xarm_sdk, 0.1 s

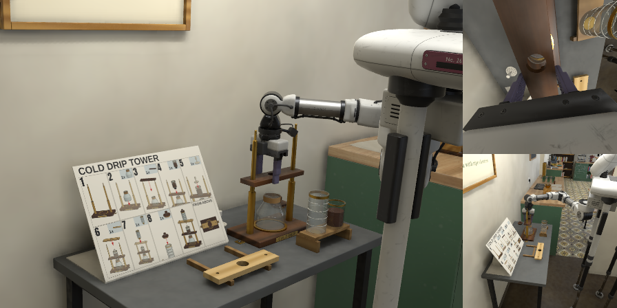R 747 5 184, 0 0 -100, -98 -21 0, 57. Base. Camera -624 1026 679, 81 -53 -24, -53 -84 5
arm.set_servo_cartesian([746.9, 4.6, 183.7, 179.8, 0.0, -77.8])
arm.set_gripper_position(444)
base.move(0.0, 0.0, 0.0)

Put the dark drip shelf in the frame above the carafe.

arm.set_servo_cartesian([746.2, 4.3, 165.6, 179.9, -0.1, -77.8])
arm.set_gripper_position(367)
base.move(-0.1, 0.1, 0.0)
